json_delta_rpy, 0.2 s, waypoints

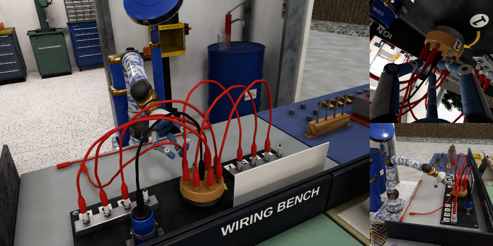R 613 -25 151, 84 16 -52, -20 98 -3, 31, tips 0 -28 146, 18 12 146, -17 12 145. Base. Camera 1258 -283 592, -82 36 -45, 42 91 -4

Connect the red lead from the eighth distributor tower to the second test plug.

{"arm": {"position": {"x": -14.7, "y": -5.1, "z": 10.2}, "rotation": {"roll": 4.7, "pitch": 4.5, "yaw": -3.8}, "grip": 0.26, "thumb": {"thumb_x": 0.0, "thumb_y": 0.5, "thumb_z": 0.7}, "index": {"index_x": 5.0, "index_y": 1.0, "index_z": 1.0}, "middle": {"middle_x": -6.0, "middle_y": 1.0, "middle_z": 2.0}}}
